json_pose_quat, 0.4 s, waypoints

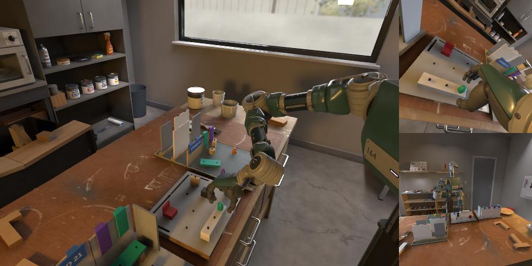R 448 -112 78, 6 -1 -100, 76 -64 5, 50, tips 15 14 124, 23 80 125, 6 80 125, -10 40 64, -22 40 57. Base. Camera 536 458 656, -2 -87 -49, -100 0 2
{"arm": {"position": [0.448, -0.112, 0.078], "rotation": [0.017, 0.906, 0.422, 0.025], "gripper": 0.050, "thumb": [0.015, 0.014, 0.124], "index": [0.023, 0.080, 0.125], "middle": [0.006, 0.080, 0.125], "ring": [-0.010, 0.040, 0.064], "little": [-0.022, 0.040, 0.057]}, "base": [0.000, 0.000, 0.000]}

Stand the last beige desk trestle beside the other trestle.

{"arm": {"position": [0.448, -0.112, 0.079], "gripper": 0.051, "ring": [-0.010, 0.040, 0.066], "little": [-0.021, 0.040, 0.059]}}
